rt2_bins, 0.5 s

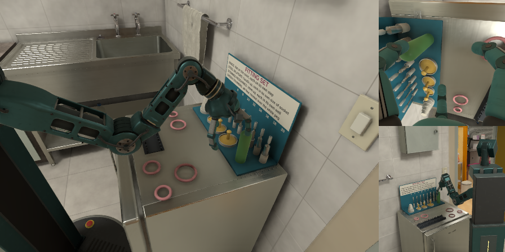R 590 279 158, 21 8 -97, -97 -10 -22, 111, tips 0 -67 153, 54 31 152, -54 31 152. Base. Camera 600 -256 588, -19 77 -61, 97 25 2

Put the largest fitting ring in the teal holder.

0 58 92 82 121 130 120 127 128 138 128 116 121 123 140 121 124 128 128 128
